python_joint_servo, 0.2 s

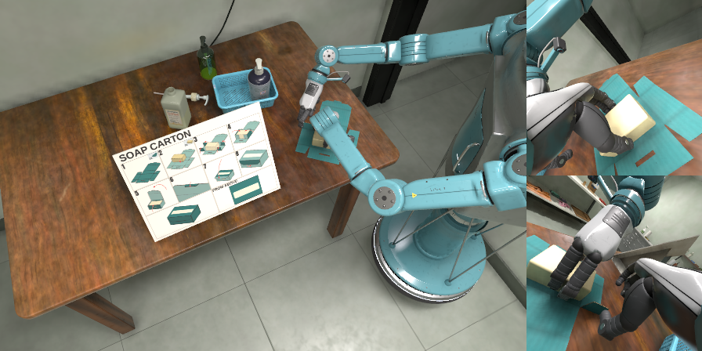R joints 65 10 -44 50 82 -65 -63, 620 -34 53, 5 21 -98, 20 96 21, 37, tips 15 11 113, 15 82 113, 6 44 74. L joints 61 9 -53 69 70 -71 -48, 535 -16 31, 1 -1 -100, -4 100 -1, 53, tips 16 -8 124, 21 -76 126, 4 -76 125. Torso joints 242. Base. Camera 483 803 1083, 17 -49 -86, -95 -32 -1
right.servo_j([1.140, 0.179, -0.764, 0.875, 1.434, -1.134, -1.102])
right.gripper.move(0.037)
right.move_thumb(0.015, 0.011, 0.113)
right.move_index(0.015, 0.082, 0.113)
right.move_middle(0.006, 0.044, 0.074)
left.servo_j([1.064, 0.162, -0.928, 1.202, 1.218, -1.235, -0.832])
left.gripper.move(0.053)
left.move_thumb(0.016, -0.008, 0.124)
left.move_index(0.021, -0.076, 0.126)
left.move_middle(0.004, -0.076, 0.125)
torso.move(0.242)
base.move(0.000, 0.000, 0.000)

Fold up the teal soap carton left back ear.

right.servo_j([1.141, 0.177, -0.764, 0.871, 1.434, -1.134, -1.103])
right.gripper.move(0.036)
left.servo_j([1.063, 0.161, -0.932, 1.198, 1.214, -1.235, -0.832])
left.gripper.move(0.040)
